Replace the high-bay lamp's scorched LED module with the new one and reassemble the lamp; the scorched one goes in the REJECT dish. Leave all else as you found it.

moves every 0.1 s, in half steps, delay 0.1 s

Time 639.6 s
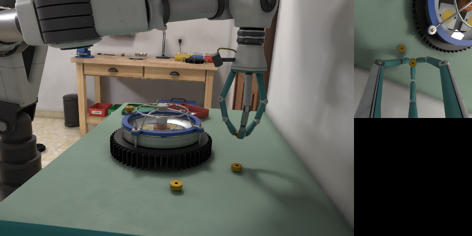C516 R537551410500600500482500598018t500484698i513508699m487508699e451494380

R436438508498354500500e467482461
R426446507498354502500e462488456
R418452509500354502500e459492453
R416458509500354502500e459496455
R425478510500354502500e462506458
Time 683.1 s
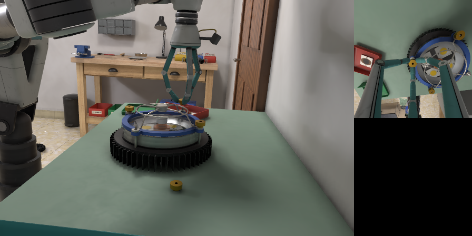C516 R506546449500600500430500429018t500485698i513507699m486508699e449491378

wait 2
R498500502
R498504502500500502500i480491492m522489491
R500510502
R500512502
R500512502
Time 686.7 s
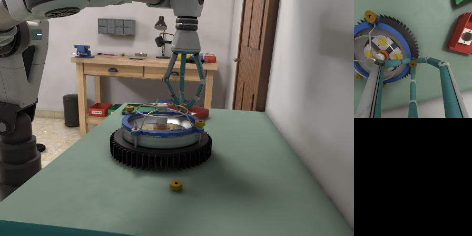C516 R506549449500600500592500538018t500485698i512508699m486508699e447481379

R498498502500652500500
R498500502500652500500e495480505
R500500502500652500500
R498498500500652500500
R498498500500652500500e494480503
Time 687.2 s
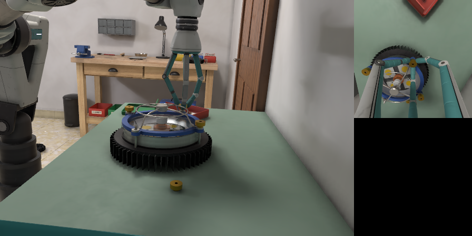C516 R506549449500600500577500436018t500485698i512508699m486508699e446476380

R498498500500652500500
R498498500500646500500e493474505
R498500500500608500500t500511497i479492492m523488490
R498500500500560500500
hold
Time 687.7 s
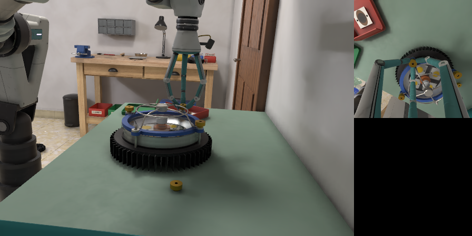C516 R506549449500600500490500400018t500485698i513508699m486508699e445471381

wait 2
R498498502500500500500
Rt500507498i488496496m512493495
Rt500501500i499500500m501499500
Rt500499500i501500500m499500500
R496500503t500498500i501501500m499501500
Rt500498500i501501500m499501500
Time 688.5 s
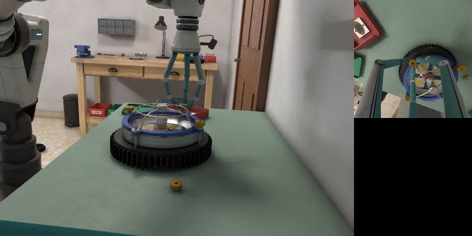C516 R506550449500600500485500401023t500482699i515508699m484509699e445471381

hold
R498494502500492500500
R496488503500474500500
R496482503500442500500
R496480503500404500500
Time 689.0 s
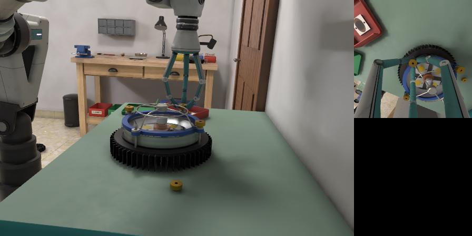C516 R506549449500600500498500400024t500481699i515509699m484509699e445472380

R498482502500374500500e503516495
R498486502500358500500i501501500m499500500e503520493
R498492500500352500500t500499500i502501500m499501500e503520493
R498494502500350500500t500498500m499501500
R498498500500350500500m499501500
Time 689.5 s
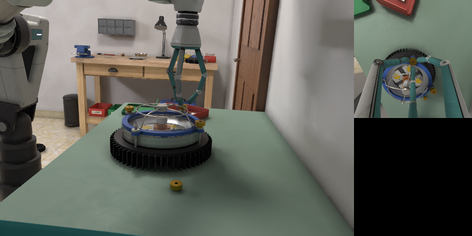C516 R506546449499600500582500442027t500480699i517510699m483510699e446475380

R498498502500350500500i501500500e507532493
R498498502500350500500
R498498502500350498500e505526495
R498496502500348498500
R496498503500348500500e504518497
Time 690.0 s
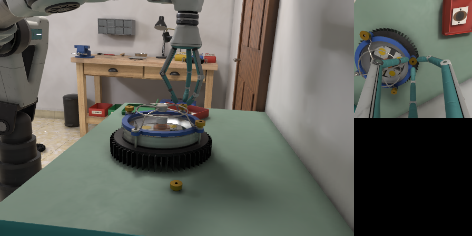C516 R506546449500600500589500545028t500479699i518510699m482511699e447481379

R498498502500350500500
R498498502500350500500
R498498502500350500500e503524495
R498498502500350500500
R498496502500350500500
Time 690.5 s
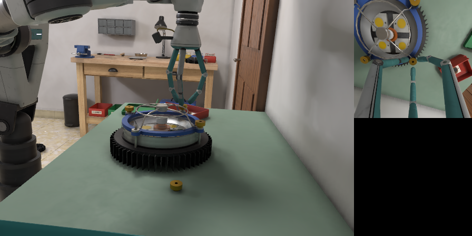C516 R506546449499600500492500600028t500479699i518510699m482511699e448485378

R496498503500350498500e504518499
R498498502500350498500
R496498503500350498500
R496498503500348500500e504520499
R498498502500348500500
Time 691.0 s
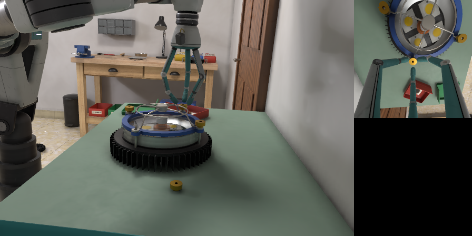C516 R506546449500600500413500549028t500479699i518510699m482511699e449489378

R498500502500350500500
R498504502500350498500e502520498
R498510502500350498500
R498514502500350498500
R498514502500372500500t500504500i496498500m503498500e502520498
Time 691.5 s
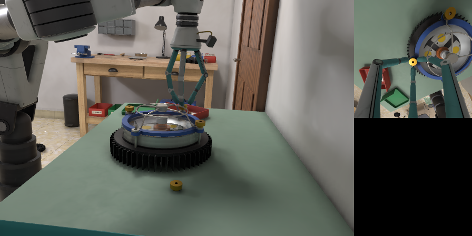C516 R506548449500600500415500447028t500479699i518510699m482511699e450493379

R498508502500416500500
Rm503498500
R496498503t500499500i497498500m504498500
Rt500502500i497498499m503498499
Rt500508497i489494496m510494496
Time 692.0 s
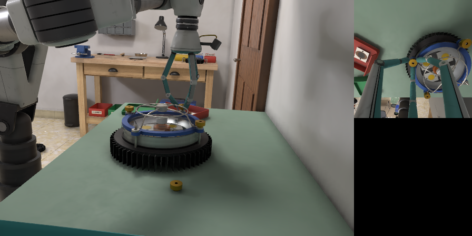C516 R506549449500600500440500420020t500483699i514508699m486508699e450494378

Rt500515495i482489492m518490492
Rt500516495i480488492m520489492
R498496502500522500500t500514495
R498496502500568500500i480488492m519490493
R498498500500614500500
R498498500500642500500e495488497
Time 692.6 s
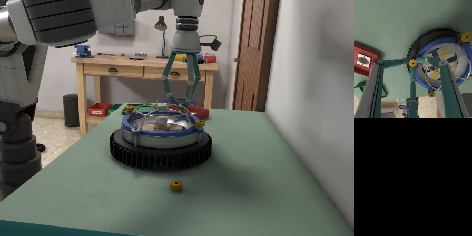C516 R506549449500600500414500450018t500484698i514508699m487507699e450494378

R498498500500652500500
R498498500498654500500
R498498502498656500500e498486500
R498498502500656500500
R498496500500656500500e493482495
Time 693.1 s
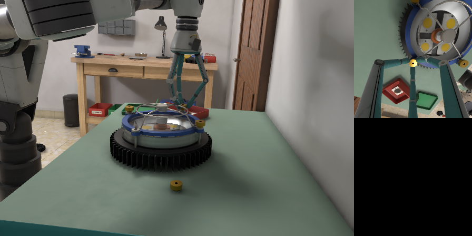C516 R506550449500600500416500555018t500484698i514508699m487507699e449491378

R496496501500656500500
R496498501500656502500i479489491m519491492
R496498503500656502500e496484499
R496498503500654500500
R496496503498654500500
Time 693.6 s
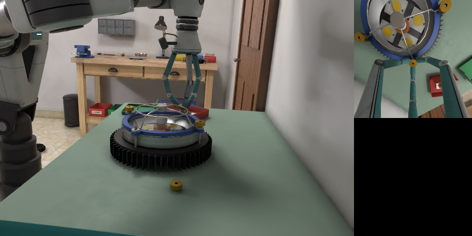C516 R506550449500600500512500599018t500485698i513508699m487507699e448487378

R496496503500654500500e496482501
R496498503500656500500
R496496503500656500500
R496498503500656500500e496484501
R499498504500656502500
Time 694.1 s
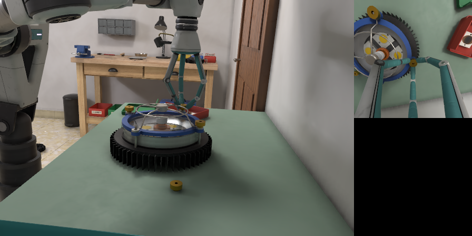C516 R506550449500600500590500543018t500485698i513508699m487508699e447484378

R498498502500656500500e494478501
R498498502500656500500
R498496502500654500500t500513496i480489492m520491492
R498498502500654500500e494478501
R498498502500654500500
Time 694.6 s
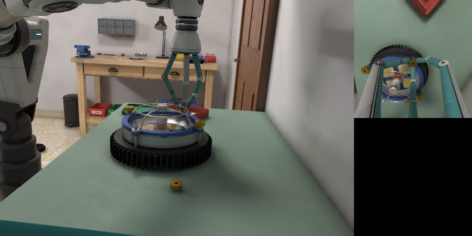C516 R506550449500600500571500430018t500484698i514508699m487508698e446479379

R499496504500656500500
R498498502500656500500e495476505
R498498502500634500500
R498496502500586500500
R498498502500542500500
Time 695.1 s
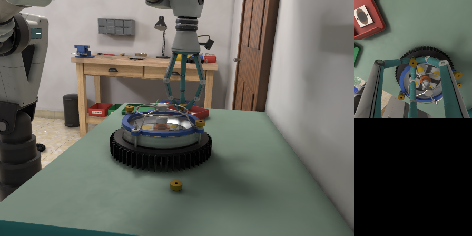C516 R506550449500600500488500401018t500485698i514508699m487508698e445474380

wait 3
Rt500510497i483492493m516493494
Rt500504499i493497498m506497498
Rt500499500i501500500m499500500
Rt500499500i501500500m499501500
Rt500498500i501501500m499501500
hold
R498496502500498500500
R498492502500482500500
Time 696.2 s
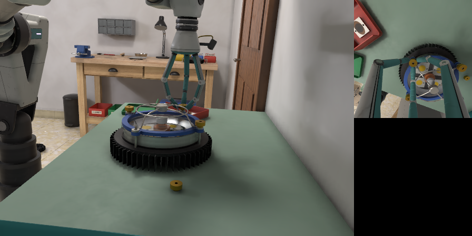C516 R506550449500600500485500401024t500482698i516509699m485509699e445474380

R498486502500460500500t500501500
R498482502500422500500
R498482500500388500500e504514497
R498486502500364498500e505520495
R498492502500354498500t500498500i502501500m498501500e505524493
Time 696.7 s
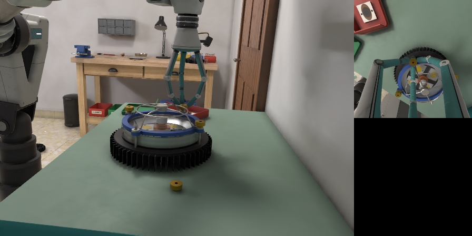C516 R506547449499600500531500405023t500483698i516510699m485509699e446476380

R496494503500350498500t500498501e506526497
R496496501500350500500t500497501
R498496500500350500500m499500501
R498498502500350500500e506524497
R498498502500350500500
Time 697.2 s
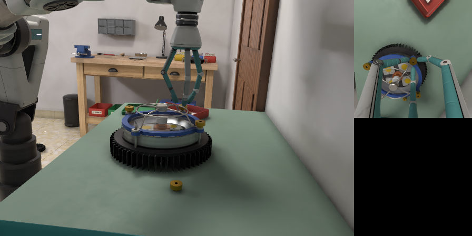C516 R506547449500600500600500492028t500479699i518511699m482510700e447481379

R498498502500350498500
R498498502500350498500e506522499
R498498502500348500500
R498496502500348500500
R499496504500348500500e504518499
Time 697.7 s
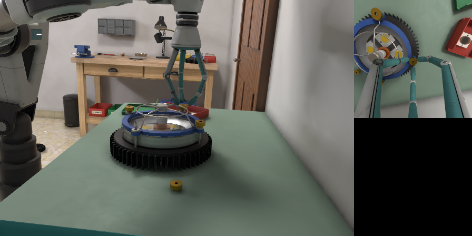C516 R506547449500600501553500585028t500479699i518511699m482510700e448485378

R498498502500350498500
R498498502500350498500
R496498503500350498500e504520499
R498498502500350500500
R498498502500350498500
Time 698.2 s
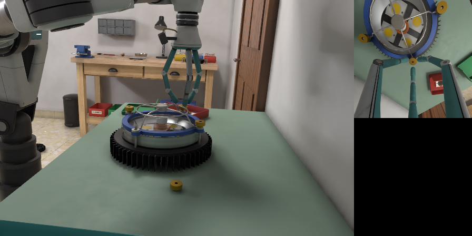C516 R506547449500600501460499592028t500479699i518511699m482510700e449489378

R496498503500350498500e504520499
R498498502500350498500
R498498500500350500500e502512500
R498502502500350500500
R498506502500350498500
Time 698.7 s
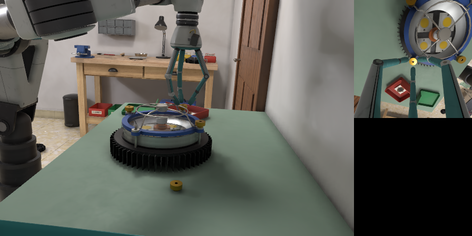C516 R506547449499600500400499509028t500479699i518511699m482510700e450492379

R496512503500348498500e502524498
R498514502500354498500t500502500i499499500m502498500e502524498
R498512500500392500500t500504500i496498500m505497500e499516496
R498506502500440500500t500505500
Rt500504500i496498500m501500499
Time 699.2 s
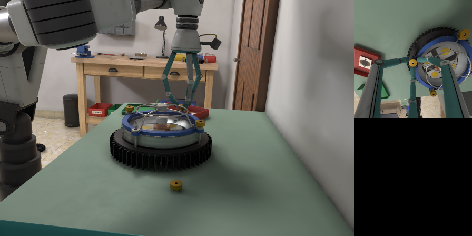C516 R506549449500600500436500423023t500482699i515509699m484509700e450496379

Rt500502499i498498499m505498498
Rt500507497i491493496m512493495
R496498503500506500500t500511496i486491494m517490494
R496498503500544500500
R498498502500592500500m515491495
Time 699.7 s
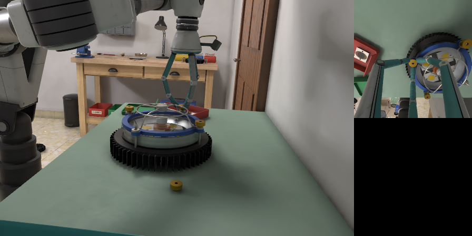C516 R506550449499600500439500421019t500484699i514509699m486508699e450496378

R498498502500632500500e498490498
R498498502498648500500m513490495
R498498502498654500500i486493495
R498498502500656500500e495486497
R498498500500656500500
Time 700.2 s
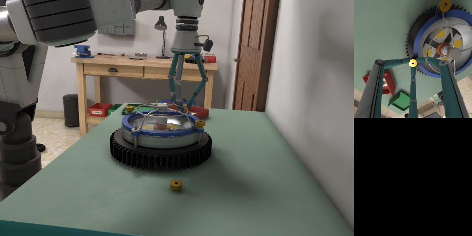C516 R506550449500600500401500513019t500484699i514508699m487508699e450493378

R498498500500656500500
R498498502500654500500e495488497
R498498502500656500500
R498498502500656500500e496482499
R498498502500656502500
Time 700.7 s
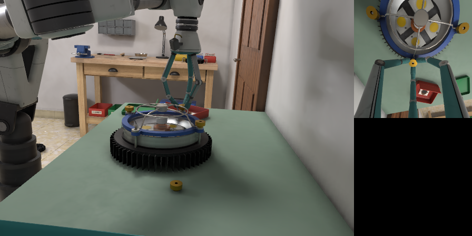C516 R506550449500600500469500595019t500484699i514508699m487508699e449490378

R498498502500654502500m513489495
R496498503500654502500e496486499
R496498503500656500500
R496498503500656500500
R498498502500656500500e493482497
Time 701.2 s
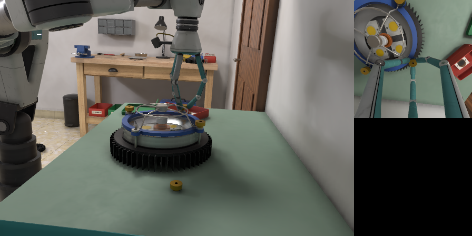C516 R506550449500600500563500578019t500484699i513508699m486508699e448487378

R498498502500654502500
R498498502500656502500
R496498503500656502500e496484501
R496498503500656500500
R496498503500654500500i488492495e494478501
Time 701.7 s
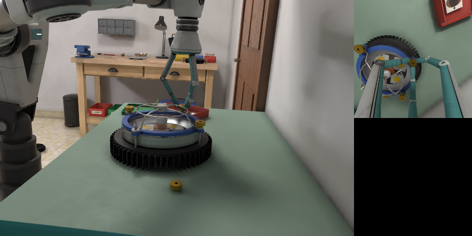C516 R506550449500600500597501478019t500484699i513509699m486508699e447482378

R496498503500654500500
R496498503500656500500t500512496i485490494m516488493
R496498503500656500500t500513495i483489493m518487492e496478501
R498498502500650500500t500515495i481488492m520486491
R498498502500610500500m519486492
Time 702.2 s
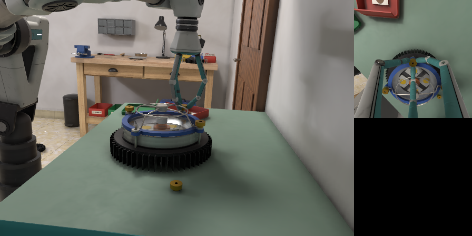C516 R506550449500600500523500403018t500485698i513508699m487508699e446478379

R498498502500562500500t500513496i483490493m517487493
R498498502500524500500t500510497i487492495m512489495
hold
hold
hold
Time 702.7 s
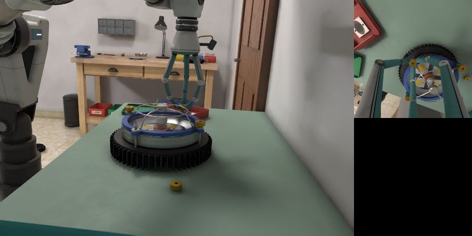C516 R506550449500600500485500401019t500484698i514508699m486508699e446477379

Rt500506498i493496497m507494497
Rt500501500i499500500m501499500
Rt500499500i501500500m499500500
Rt500498500i501501500m499501500
Rt500498500i501501500m498501500
hold
R498494502500492500500i501500500
R498488502500472500500m499501500
R498484502500442500500t500499500i501500500m499501500
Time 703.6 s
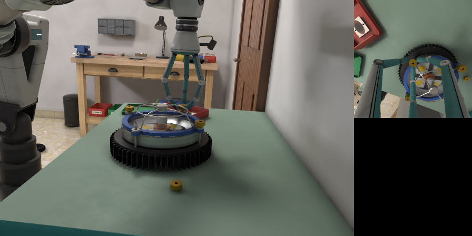C516 R506549449500600500494500400025t500481699i516510699m483510700e446477379

R498482502500404500500i501501501e502506500
R498484502500376498500t500498501m499500500
R498488502500358498500i501500500
R496492503500352498500
R498496500500350500500i501500500e505526495
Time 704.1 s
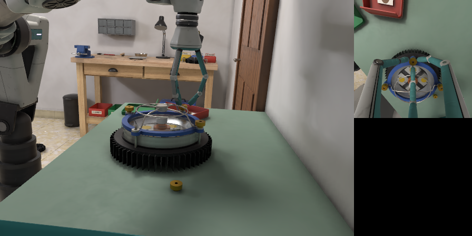C516 R506547449500600500567500426028t500479700i517510699m482510700e446480379

R498496502500350500500
R498498502500350500500e506522499
R498498502500350500500
R498498502500348498500e506520501
R496498503500348498500
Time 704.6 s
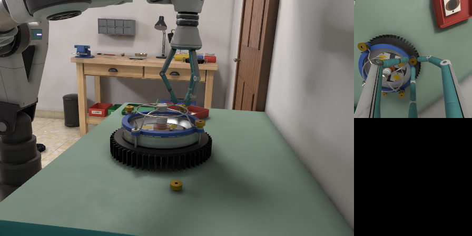C516 R506547449500600500597500524029t500479700i518510700m482510700e448484378

R498498502500348498500
R498498502500350500500e504518499
R498498502500350500500
R498498502500350500500
R496498503500350498500
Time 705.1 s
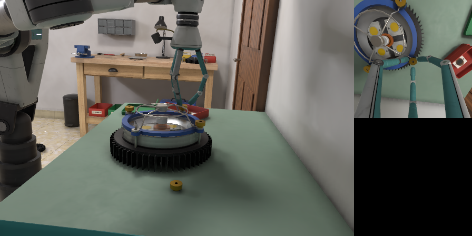C516 R506547449499600501513499599029t500479700i518510700m482510700e448488378

R498496502500350498500e504520499
R496498503500350498500
R498496502500350498500e502512500
R498498502500350498500
R498496502500350498500
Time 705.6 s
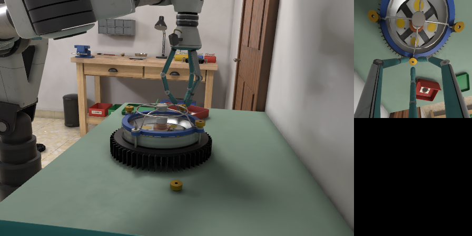C516 R506547449500600501426499567029t500479700i518510700m482510700e449491378

R496498503500348500500e505514503
R498500502500348500500
R498504502500350498500
R498510502500350498500e502522498
R498516500500350498500e502522498
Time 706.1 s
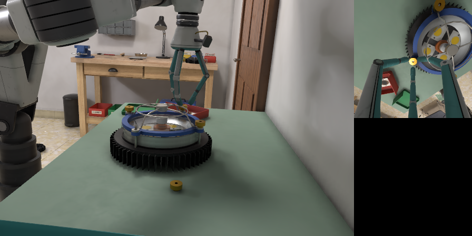C516 R506548449500600500406500466029t500479700i518510700m482510700e450495379

R498514500500372498500t500506500i495497500m505497500e499516496
R496508503500416500500e500514498
Rt500506500i495497500m505497500
Rt500504498i496498498m504498498
Rt500510496i488493495m512494495
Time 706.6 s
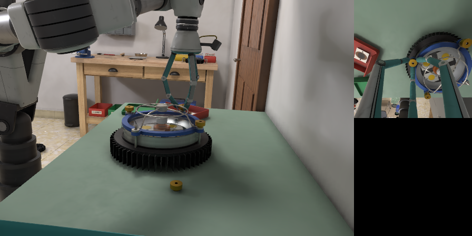C516 R506550449499600500440500420021t500484700i515509700m486508700e450497379

Rt500516494i480488492m519490492
R496498503500522500500t500516494i480488491m520489491
R496498503500568500500
R496498503500614500500
R498496502500642500500i479491492m518487492e498488498
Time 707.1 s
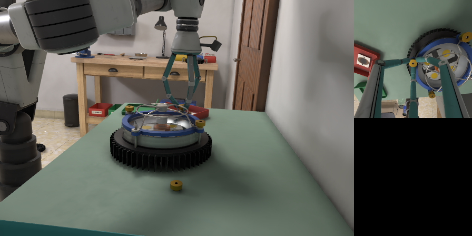C516 R506550449500600501414500450018t500485698i515506699m488509699e450497379

R498496500498652500500
R498496502498656500500i478492491
R496498503500656500500e495490495
R496498503500656500500
R496496503500656500500e495484497
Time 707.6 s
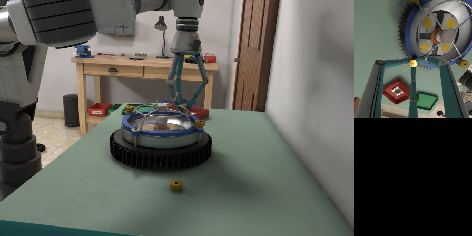C516 R506550449500600500416500555018t500485698i514507699m487508699e449494378

R498496502500656502500
R498496502500654500500i479492492m518486492
R498498502500654500500e498486500
R498498502500654500500
R498496502500656500500
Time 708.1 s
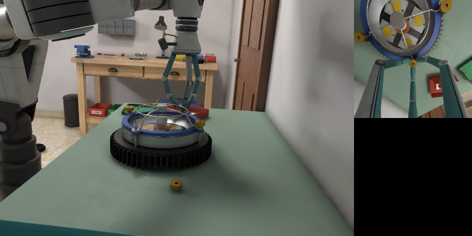C516 R506550449500600500512500599018t500485698i514507699m486508699e449491378

R498498502500656500500e496484499
R498498502500656502500
R498496502500656502500
R498498502500656502500e496486499
R498496502500656500500
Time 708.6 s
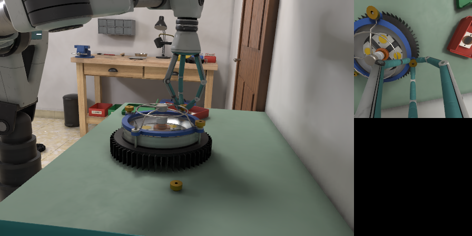C516 R506550449499600500590500543018t500485698i513508699m486508699e448487378

R498496502500656500500
R498498502500656500500e496482501
R498498502500654500500
R498498500498654500500
R498496500500654500500e496482503
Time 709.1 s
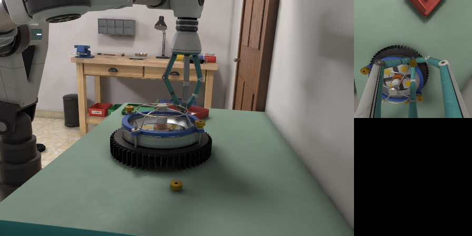C516 R506550449500600500579500438018t500485698i513508699m486508699e447483378

R498498500500656500500
R496496501500656500500i479492492m520487491e494476503
R496498501500634500500
R496496503500586500500
R496498503500542500500
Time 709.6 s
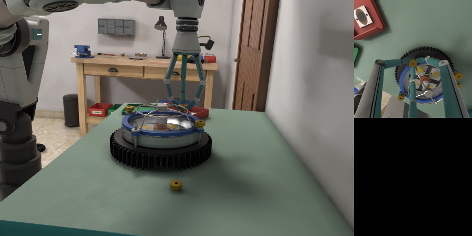C516 R506550449500600500491500400018t500485698i513508699m486508699e446479379

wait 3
Rt500512497i483493494m516490494
Rt500504499i493497498m506496498
Rt500499500i501500500m499500500
Ri501501500m499501500
Rt500499500i501501500m498501500
Rt500498500i501501500
hold
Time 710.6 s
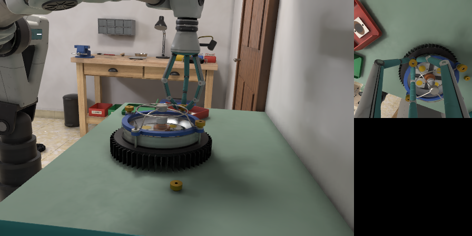C516 R506550449500600500485500401025t500481699i517509699m484509699e446479379

hold
R498496502500498500500t500501500
R498492502500482500500
R498486502500460500500
R498482502500420500500t500499500m499500500
R498482500500386500500e502510498
